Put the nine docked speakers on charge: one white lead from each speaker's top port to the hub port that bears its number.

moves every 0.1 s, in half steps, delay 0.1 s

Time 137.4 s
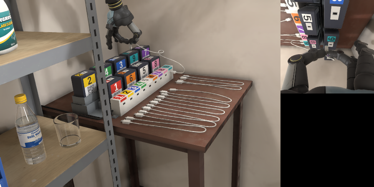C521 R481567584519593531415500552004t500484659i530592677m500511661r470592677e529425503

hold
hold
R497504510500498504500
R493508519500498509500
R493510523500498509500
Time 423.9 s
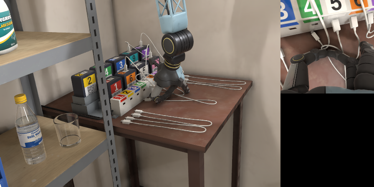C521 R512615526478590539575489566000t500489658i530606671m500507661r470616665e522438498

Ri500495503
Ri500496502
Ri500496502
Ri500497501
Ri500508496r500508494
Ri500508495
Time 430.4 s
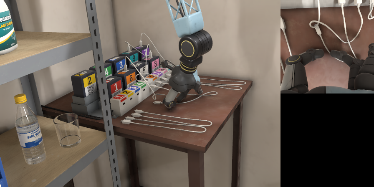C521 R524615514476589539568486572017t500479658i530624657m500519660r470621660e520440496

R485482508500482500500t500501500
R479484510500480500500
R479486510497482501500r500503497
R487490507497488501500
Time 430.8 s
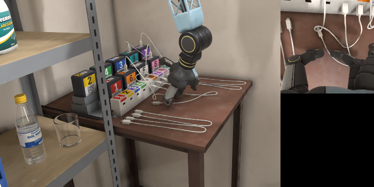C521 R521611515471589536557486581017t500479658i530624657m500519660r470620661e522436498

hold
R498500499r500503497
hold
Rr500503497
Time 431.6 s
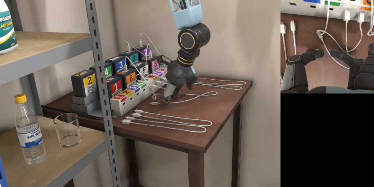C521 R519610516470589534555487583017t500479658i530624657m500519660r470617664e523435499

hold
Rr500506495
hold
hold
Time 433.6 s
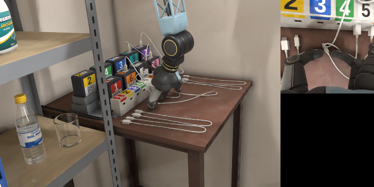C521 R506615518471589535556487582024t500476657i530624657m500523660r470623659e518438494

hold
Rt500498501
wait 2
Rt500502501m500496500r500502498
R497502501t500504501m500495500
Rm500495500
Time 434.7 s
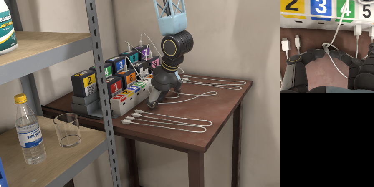C521 R506615517470589534556487582012t500481658i530624657m500515660r470622660e518438494

Rt500504500m500495500
Rt500501500m500499499
Rt500504498i500498502m500492496r500501499
Rt500508495i500496504m500485491r500498502
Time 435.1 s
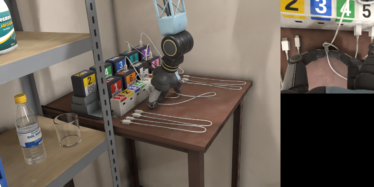C521 R506615517471589535556487582005t500483658i530624657m500512660r470622660e518438494

Rt500512493i500493506m500480488r500494505
Ri500492506r500492506
Ri500492506m500480488r500491507
Rt500513493i500492506r500493505
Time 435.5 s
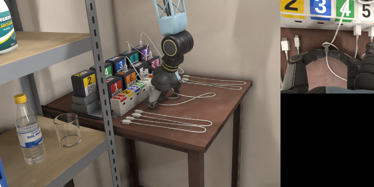C521 R506615518471589535556487582005t500483658i530618662m500511660r470615665e518438494

Ri500492505m500480487r500494504
Ri500509493r500504497
Ri500510492r500505496
Ri500509493r500507494
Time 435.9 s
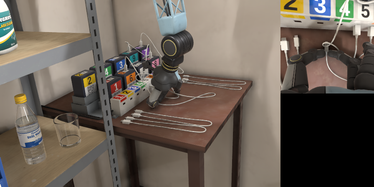C521 R506615518471589535556486581004t500483658i530620661m500511660r470617664e518438493

Ri500506495
Rr500504496
Rr500504496
hold
hold
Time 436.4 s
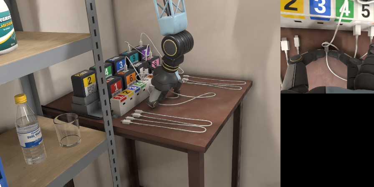C521 R506615518471589535556487582004t500483658i530626656m500511660r470617664e518438494

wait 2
R502494496504500497500e482496473
R508486493508500493500
R523484485510500494500
R543484481507500495500
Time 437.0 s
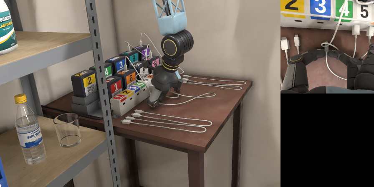C521 R507614517472589537556484581004t500483659i530626656m500511660r470616664e516438489

R560476487499500493500
R562460497490502488500
R546442516482502482500
R522436536477502475500
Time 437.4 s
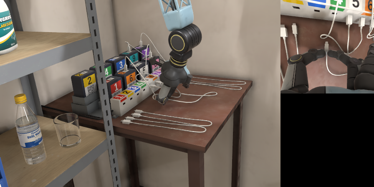C521 R519607515479591536555481581004t500483659i530626656m500511660r470616664e518428490

R500444558474502471500
R485462571472502471500
R474480579472502471500
R470494583474504471500
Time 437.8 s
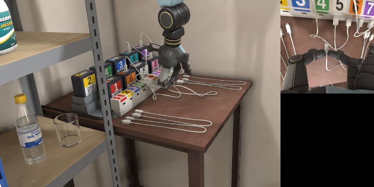C521 R519598526496598520553485583004t500483659i530626656m500511660r470616664e525417493

R467502580474502471500
R463502573476502472500
R464500558485502481500
R468498538
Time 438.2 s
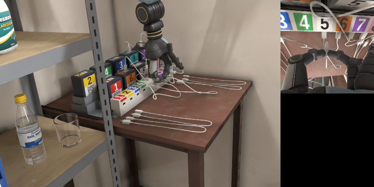C521 R513598541516599503552489585004t500483659i530626656m500511660r470616664e524426497

R475494519499500502500
R481488511501498507500
R486488511503498513500
R487492509504498515500
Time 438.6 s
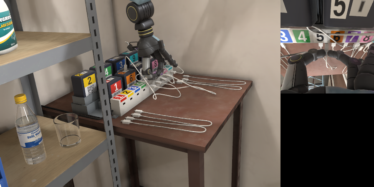C521 R508596545514599502552491585004t500483659i530626656m500511660r470616664e526425499

R490494506504500515500
R494496504505500512500
R496498503
hold
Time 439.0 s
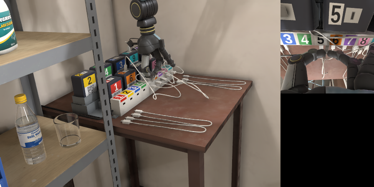C521 R506595546506600504552493585003t500482660i530626656m500509659r470616664e529423501

R504494497499500502500
R512486495
R521468499500502500500
R524454510501504498500i500501499r500505496e521458502
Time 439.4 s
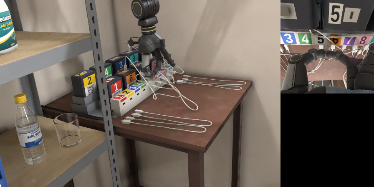C521 R507594546505600505552493585000t500486658i530626656m500503655r470616664e531419502

R522450518501516498500e519460498
R519460521501524498500e508472493
R510480512499518497500r500504496e497488492
Rr500504496e496498496
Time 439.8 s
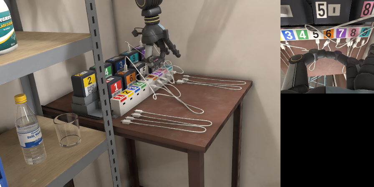C521 R511585549506600505562492578000t500486658i530626655m500504655r470620661e533413501

Rr500504496
R500500500r500504496
hold
R503506495501504507500t500498500i500498502m500510505r500505496
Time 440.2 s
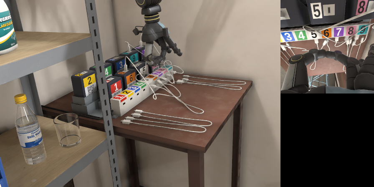C521 R511585549507600504562492578000t500486658i530627655m500504655r470619662e533413501

R506516487506512519500t500494500m500515505
R512522484512520526500t500492501m500516505
R512522481518522527500t500494500r500505496
R511524479522522524500
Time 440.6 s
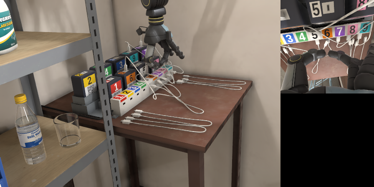C521 R513588547495599510570496571013t500481658i530625657m500517660r470622659e539412506

R506524479526520520500m500501500r500502498
R507524481531520513500
R506522483533518510500m500499500
R504522487535518506500
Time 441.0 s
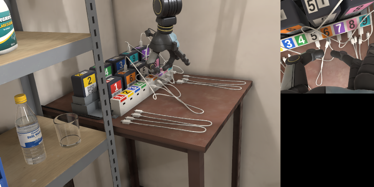C521 R514593544486595529580493560018t500479658i530625657m500520660r470625657e534415504

R502522492538516505500
R499524497532512503500
R496526500524508501500t500501500
R497522505
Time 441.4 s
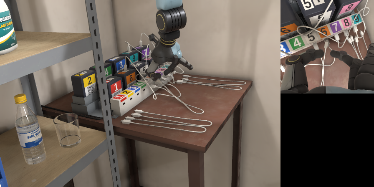C521 R514596543486586548585485550017t500478658i530625657m500519660r470625657e524422495

R499514502504502500500
hold
hold
hold
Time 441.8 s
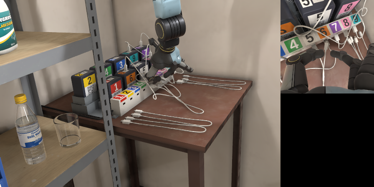C521 R513599543487584553586483548016t500479658i530625657m500519660r470625657e520427492

hold
hold
R498508504
R495516506
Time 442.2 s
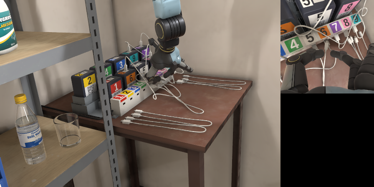C521 R513599543487584553586483548016t500479658i530625657m500519660r470625657e520427492

R494522508
R495522506
R498518504
R499514502
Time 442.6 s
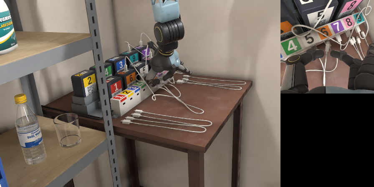C521 R512604545487584553586483548016t500479658i530625657m500519660r470625657e519432493

hold
R500506500t500499501
hold
Rt500498502
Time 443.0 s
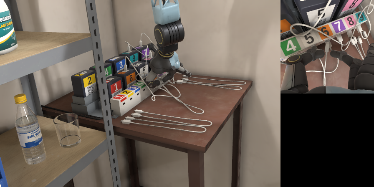C521 R512604545487584553586483548015t500480657i530625657m500519660r470625657e520432494

hold
Rt500497502
hold
Rt500497503
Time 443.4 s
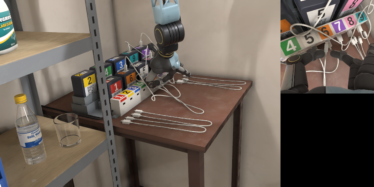C521 R512604545487584553586483548015t500480657i530625657m500519660r470625657e520432494

hold
Rt500496503
hold
Rt500496503
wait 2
Rt500496503
hold
Rt500495503
hold
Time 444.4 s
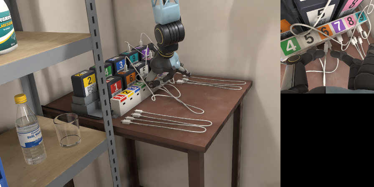C521 R512604545487584553586483548016t500480657i530625657m500519660r470625657e520432494

hold
Rt500495504
hold
hold
hold
Rt500495503
hold
hold
hold
Rt500494503
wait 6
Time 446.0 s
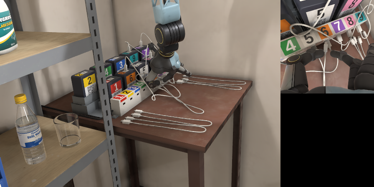C521 R512604545487584553586483548017t500479658i530625657m500519660r470625657e520432494

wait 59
Rt500495504
hold
hold
hold
hold
Rt500495503
hold
hold
hold
hold
hold
hold
hold
hold
hold
hold
hold
hold
hold
Rt500494503
hold
hold
hold
hold
hold
hold
hold
hold
hold
hold
hold
hold
hold
hold
hold
Rt500495502
hold
hold
Rt500495503
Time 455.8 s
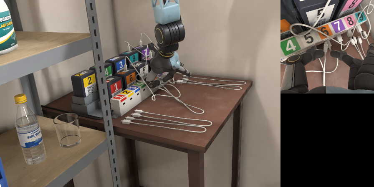C521 R512604545487584553586483548017t500479657i530625657m500519660r470625657e520432494

hold
hold
hold
hold
hold
Rt500495504
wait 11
Rt500496503
hold
hold
hold
hold
R500506500495500511500e522502529
R501506503489500521500e551496563
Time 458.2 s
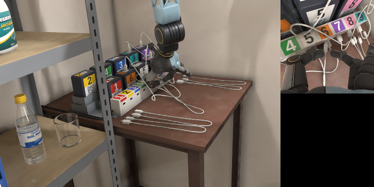C521 R512604545486584553586484548016t500479658i530625657m500519660r470625657e521432496

R503504504490502520500
hold
R496504498499500502500
hold
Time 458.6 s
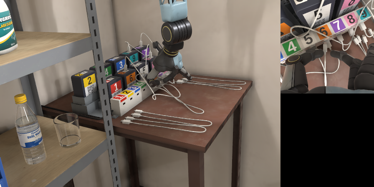C521 R512604545478585548588496548018t500478659i530625657m500519660r470625657e528431503

Rt500498502
hold
Rt500499501
R500504500
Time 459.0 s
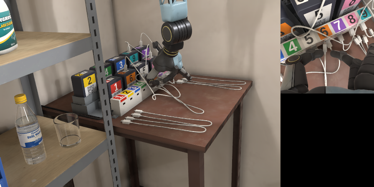C521 R512604545477585548588496548018t500478659i530625657m500519660r470625657e528431504

hold
R500500500
R500494500
R504486497498494499500t500499500
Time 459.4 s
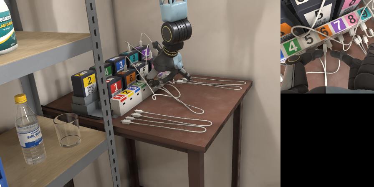C521 R512604545477585548588496548018t500478659i530625657m500519660r470625657e528431504

R505476494496484498500t500500499e516474508
R510474494496478498500t500502499e522468513
R508478493497478496500t500502499e527472518
R508488493497484496500e526482520
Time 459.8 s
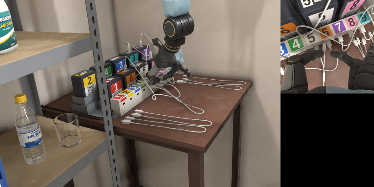C521 R513600544474586545583496556018t500477659i530625657m500519660r470625657e531426505

R504492497498492499500e514490512
R503498499e506498505
Re503502504
hold
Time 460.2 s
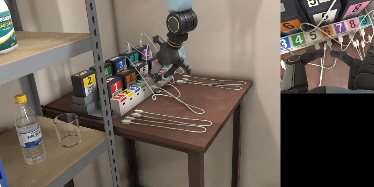C521 R514599543472586542578495562017t500479658i530625657m500519660r470625657e534424507

hold
hold
hold
R502510492498498495500
R505520485496496491500
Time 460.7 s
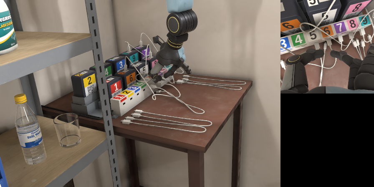C521 R514599543472586542579495562017t500479658i530625657m500519660r470625657e534424508

R506528479496494489500
R507530481496496489500
R505534485
R502538492e483538494
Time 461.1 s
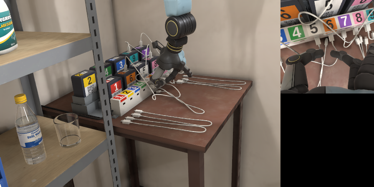C521 R515605539477589539576491564017t500479658i530625657m500519660r470625657e530429505

R503538499
R503532504
R505528503
R504522504
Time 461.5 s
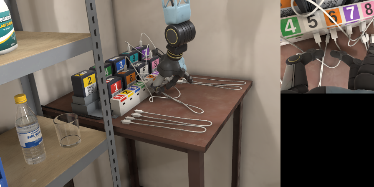C521 R516611539478589539576491564016t500479657i530625657m500519660r470625657e528435505

hold
R501504503
hold
hold
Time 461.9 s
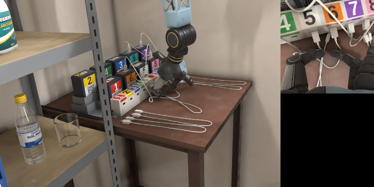C521 R516613539477589539576491564016t500480657i530625657m500519660r470625657e529436506

hold
R501502498
R501500494496500498500t500499502
R502500492495500497500
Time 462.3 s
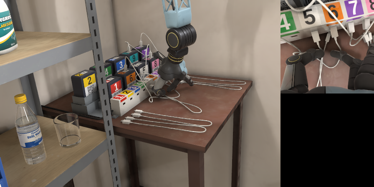C521 R516613539478590538576491564016t500480657i530625657m500519660r470625657e528437506

R500498491495500497500
R499500488495500497500t500499501
R497502487495500497500
R499504488495500497500
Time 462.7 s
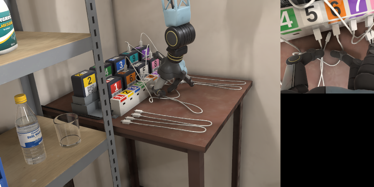C521 R516613536480592534576493565016t500479658i530625657m500519660r470625657e529435506

R498504490
R499502493498500499500t500499500
hold
hold
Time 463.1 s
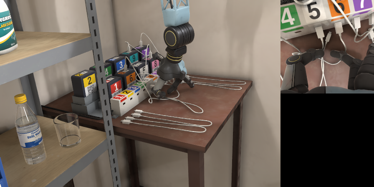C521 R516614535480592533576493565016t500479658i530625657m500519660r470625657e529435506

hold
hold
R501490498
R503476495501502498500
R509462487501504498500
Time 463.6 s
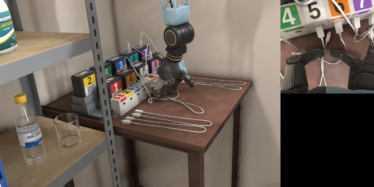C521 R516613535480592533576493565017t500479658i530625657m500519660r470625657e529434506

R516458472501506498500
R527472451501508498500t500501500
R533488438501508498500e476490468
R533500443501506498500e476504472
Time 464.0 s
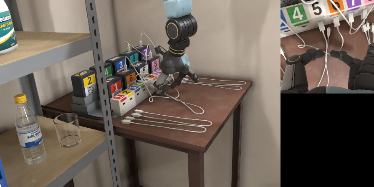C521 R521606526483592534579492560017t500479658i530625657m500519660r470625657e526427500

R522502460e486506484
R514502480
R505502494500502500500
hold
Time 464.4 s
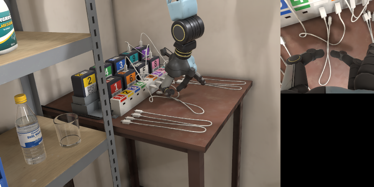C521 R525606521484592535580491559016t500479658i530625657m500519660r470625657e524428498

R498500499
hold
hold
hold
R520506487500488500500t500501499m500498499
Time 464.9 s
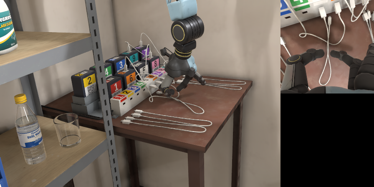C521 R524606521484592535580491559016t500479658i530625657m500519660r470625657e524428498

R538510472500478500500t500503498i500497503m500494497r500497503
R556516459500470500500t500501499i500499500m500498499r500499500
R560518456500472500500t500504499i500497503m500495498r500496503
R550528462500480500500t500500501i500501499m500502502r500501499e507544521
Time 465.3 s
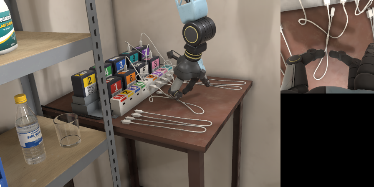C521 R532609515479592533570491571011t500481657i530622659m500515658r470623659e526431502

R532532476i500505496r500505496e500542513
R514530489i500504496r500508493e496536504
R504522496r500504496
R501512498r500501499
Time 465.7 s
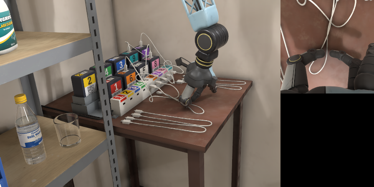C521 R538615510477592531566491575012t500481658i530624657m500517660r470625657e527440505

R500504500
hold
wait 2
R500502500t500503500m500496500
Rt500505500m500495500
